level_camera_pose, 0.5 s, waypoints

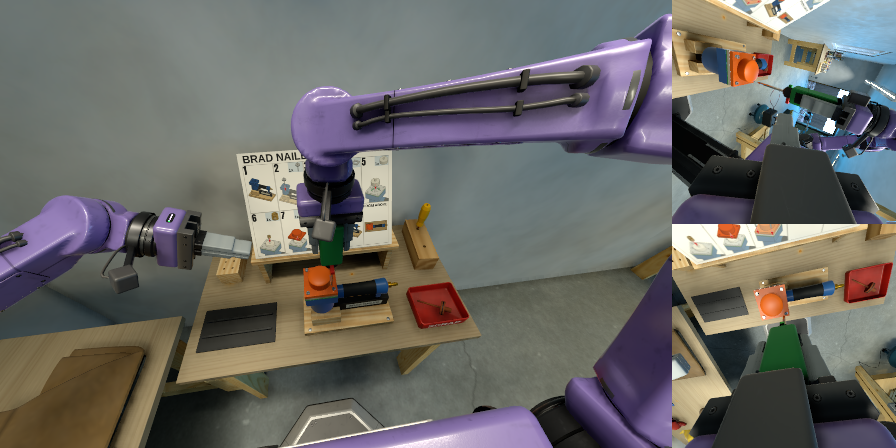R -11 322 260, -1 100 1, 99 1 13, 46. L -165 319 243, 90 42 12, 42 -91 6, 0. Base. Camera 1469, 0 72 69, 100 0 0
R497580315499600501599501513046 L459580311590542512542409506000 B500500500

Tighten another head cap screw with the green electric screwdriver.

R499586315500600500599500514036 L458580311589544512543410505000
